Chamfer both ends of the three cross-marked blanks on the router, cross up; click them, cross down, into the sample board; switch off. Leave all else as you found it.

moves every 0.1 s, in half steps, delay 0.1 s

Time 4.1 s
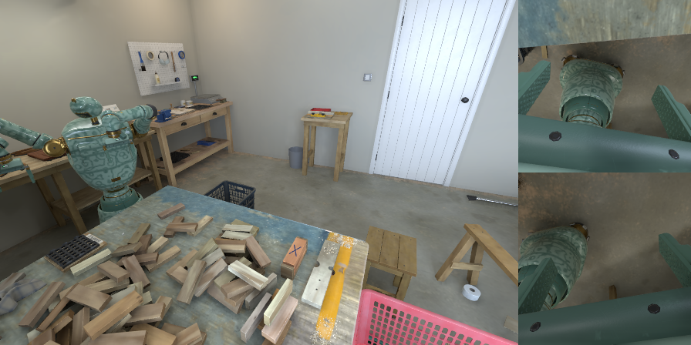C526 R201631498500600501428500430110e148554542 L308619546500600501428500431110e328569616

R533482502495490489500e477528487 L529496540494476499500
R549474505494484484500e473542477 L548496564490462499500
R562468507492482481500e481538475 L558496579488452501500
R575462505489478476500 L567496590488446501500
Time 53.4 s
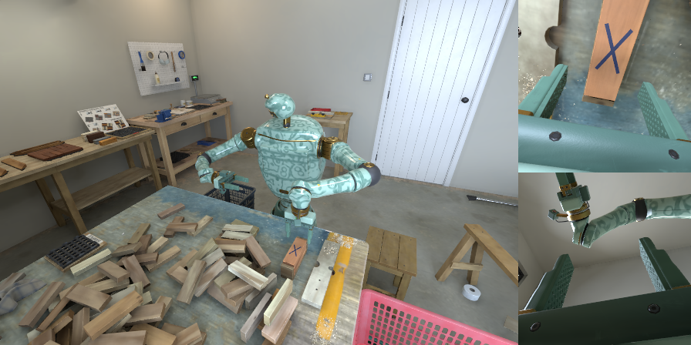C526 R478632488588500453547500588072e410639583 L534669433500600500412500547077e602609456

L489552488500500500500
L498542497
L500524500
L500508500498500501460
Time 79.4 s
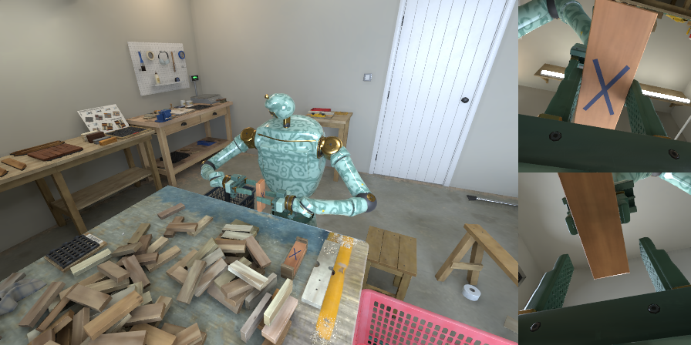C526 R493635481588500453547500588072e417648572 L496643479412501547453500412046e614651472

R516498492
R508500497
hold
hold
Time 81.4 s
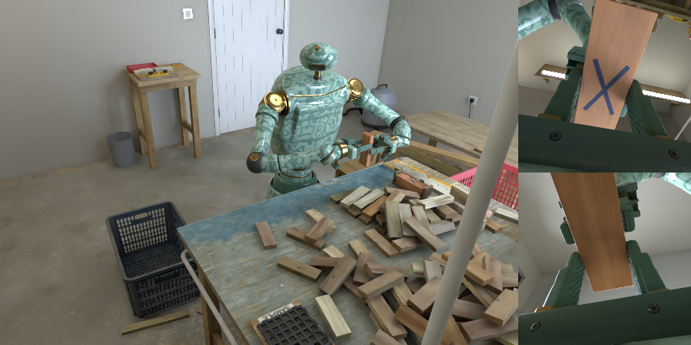C529 R616673628587500550450500587046e498687609 L615681626414502450550500413061e684689723

hold
R498498499
R484498493 L516500509
R463498481499500502500 L537502521497500497500
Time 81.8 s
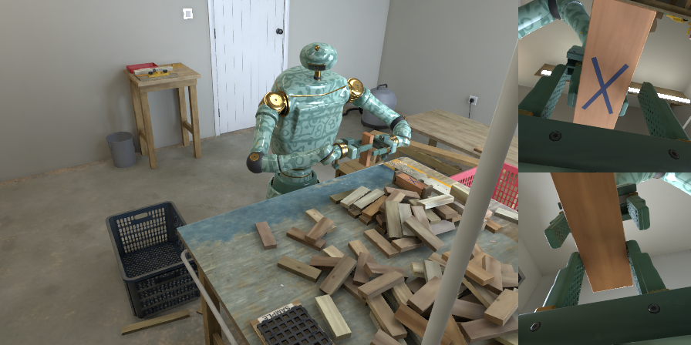C529 R616673628587500550450500587046e498687608 L615681626413502450550500413077e684689723

R435504469495500511500 L557514524491504472500e514486526
R412512456489500519500 L572532520481512439500e524464511
R395518446486500527500 L578546511477518419500
R388520441484498530500 L578548507476524412500
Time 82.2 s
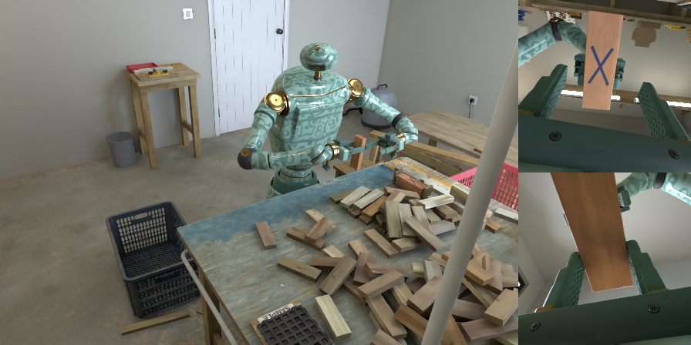C529 R604675621587508549451500587046e486682609 L626685631414517452545484412077e687685728

R384522441481498533500 L576548506477528411500
R380524439480500535500 L577548504479532411500
R375524437481500537500 L577546504484540414500
R374524434481498537500 L574544505490546416500
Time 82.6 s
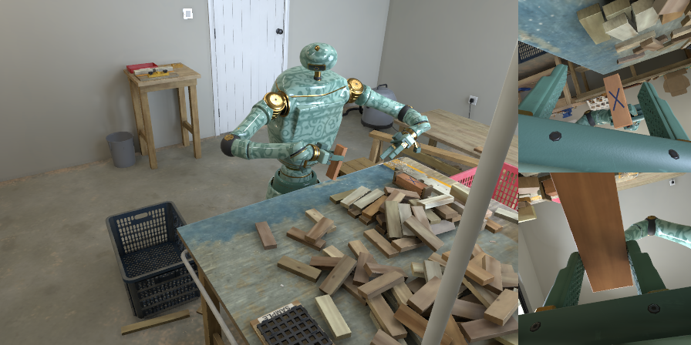C529 R580680608582535546451501587046e469667613 L643695632431561462505452413077e691674724

R374526434480498539500 L575542503497552420500
R371524435480500539500 L577542504504558423500
R371524435480500539500 L574538505510560430500
R370524433480500539500 L571534508515560437500
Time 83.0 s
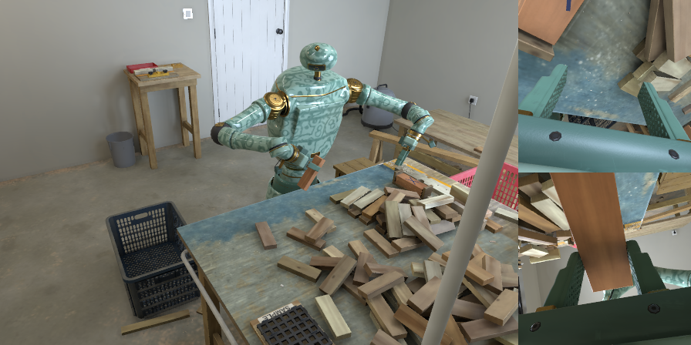C529 R553685593569561539450500587046e460657618 L659705634465592480447463424077e691668715

R370524433478500538500 L557524506517550448500
R369522434478500538500 L540516503514536465500
R369522434480500539500 L522508501509522480500
R370524433479500541500
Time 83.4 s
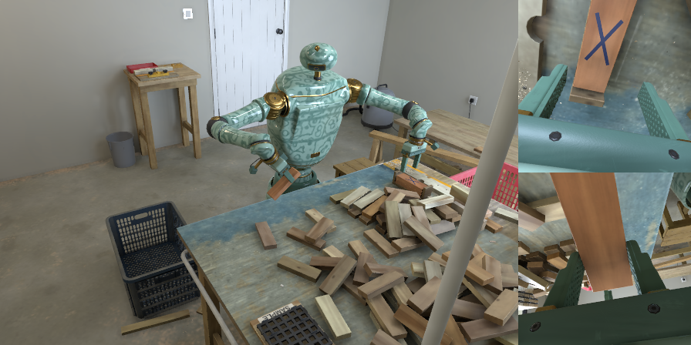C529 R527690578549582528450500587046e456653621 L671710635497600498415496447077e689664706

R372528433480500539500
R371528435478500538500 L499500502
R382528440480500535500
R398528449483500532500
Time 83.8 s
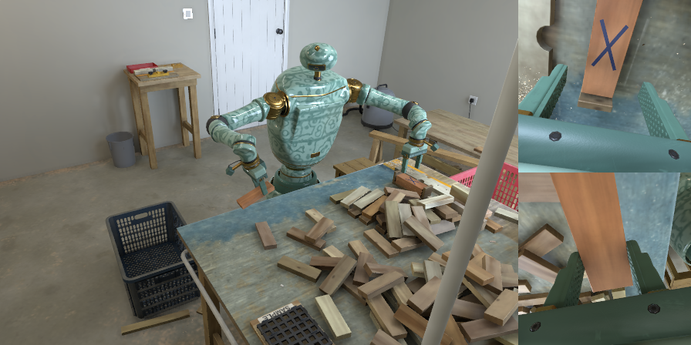C529 R500696563525596515450500587046e456652621 L672711635500600500413500451077e689664705

R412530456485500528500
R423534461487500525500
R439546470489500519500
R457560478492500514500
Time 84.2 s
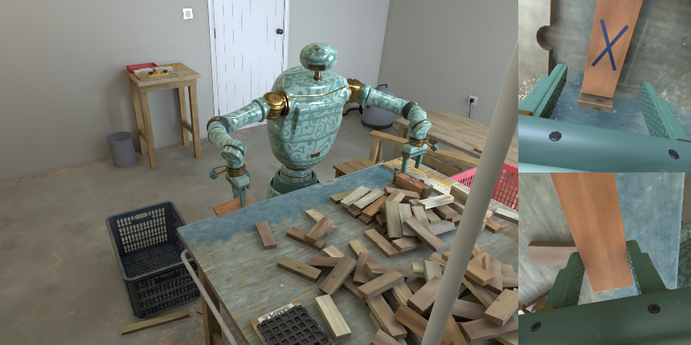C529 R481703553506600504450500587046e457653620 L672711635500600500413500451077e689664705

R477570487
R491576496
R498570499
R500558500
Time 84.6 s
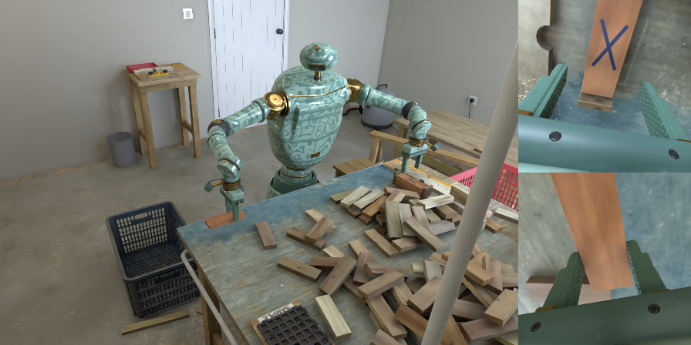C529 R475717550500600501450500587046e458657620 L672711635500600500413500451077e689664705

R500536500499500502500
hold
hold
hold
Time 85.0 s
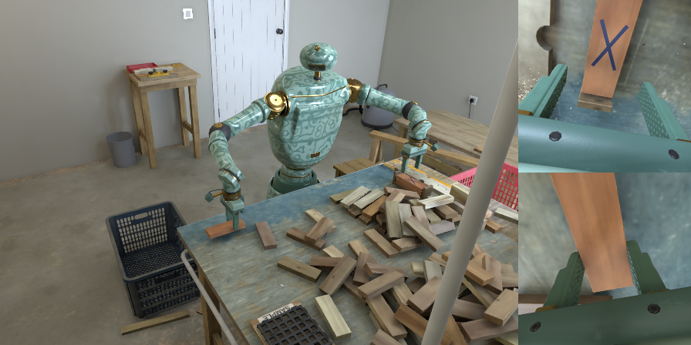C529 R475726550500600500450500587046e459659619 L672711635500600500413500451077e689664705

hold
hold
R501496503
hold
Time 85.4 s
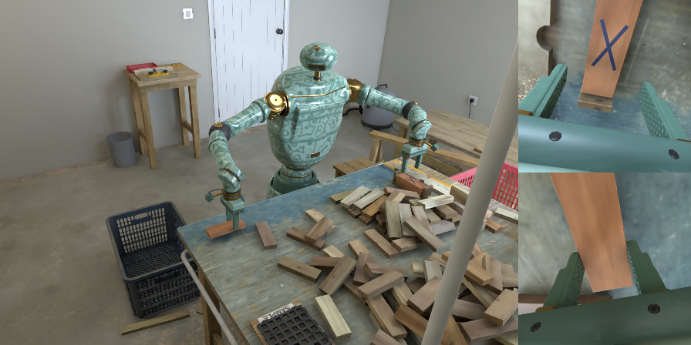C529 R475726550500600500450500587046e459659619 L672711635500600500413500451077e689664705

hold
hold
hold
hold
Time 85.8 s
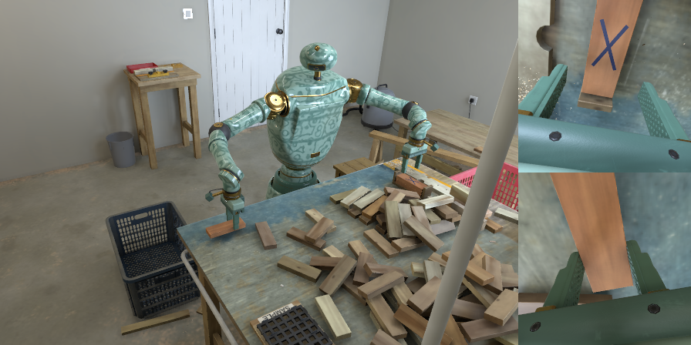C529 R475725550500600500450500587046e459659620 L672711635500600500413500451077e689664705

hold
hold
hold
hold
